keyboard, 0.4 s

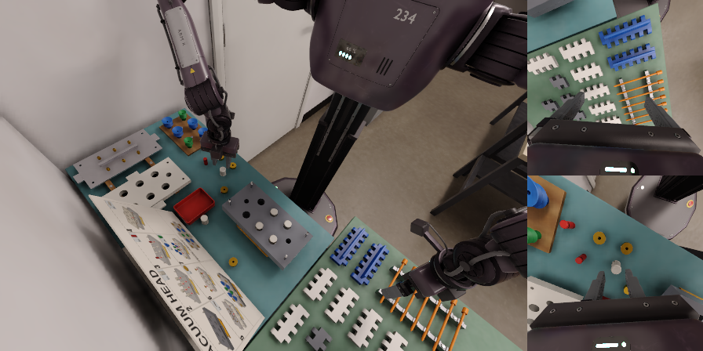R -82 672 493, 0 100 0, 98 0 -21, 36. L 384 558 99, 0 100 0, 92 0 38, 110. Base. Camera 740, 8 83 55, 100 -9 0

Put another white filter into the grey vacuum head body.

R> f4
